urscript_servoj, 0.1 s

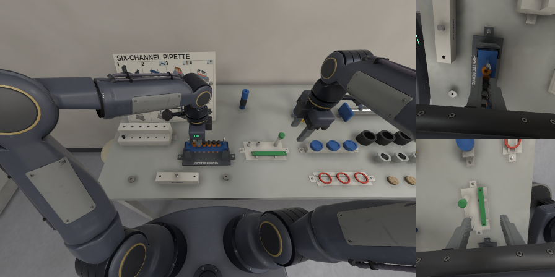R joints -5 -4 -12 106 -21 77 -87, 341 -332 977, 1 0 -100, -100 9 -1, 50. L joints -19 33 27 100 -31 69 -36, 380 -7 908, 0 0 -100, 100 -9 0, 10. Torso joints 404. Base. Head -6 55. Camera 43 -8 1407, 56 -6 -82, -10 -100 0
servoj([-0.0838, -0.0771, -0.2063, 1.8453, -0.3705, 1.3363, -1.5249]) # right
rq_move(139) # right
servoj([-0.3253, 0.5683, 0.4755, 1.7373, -0.5354, 1.2088, -0.6202]) # left
rq_move(231) # left
set_torso([0.404])
set_base([0.000, 0.000, 0.0000])
set_head([-0.0981, 0.9659])

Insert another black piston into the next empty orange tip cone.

servoj([-0.0838, -0.0761, -0.2065, 1.8444, -0.3703, 1.3364, -1.5251]) # right
servoj([-0.3216, 0.5824, 0.4665, 1.7563, -0.5478, 1.1770, -0.6130]) # left
rq_move(254) # left
set_base([0.000, 0.000, 0.0005])
set_head([-0.0970, 0.9658])
